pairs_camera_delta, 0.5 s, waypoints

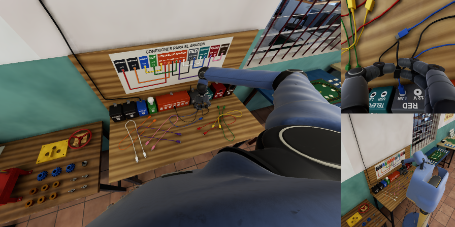R 283 -49 1045, 20 56 80, -98 4 22, 6, tips 0 -17 158, 15 8 160, -15 15 160. Base. Head -20 54. Camera 885, 0 -58 -81

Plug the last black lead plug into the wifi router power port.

position x=-39 y=-21 z=+50 rotation rx=+1.8 ry=-8.8 rz=-23.3 grip=-6 thumb thumb_x=+0 thumb_y=+10 thumb_z=-5 index index_x=+0 index_y=-9 index_z=-5 middle middle_x=+0 middle_y=-9 middle_z=-4
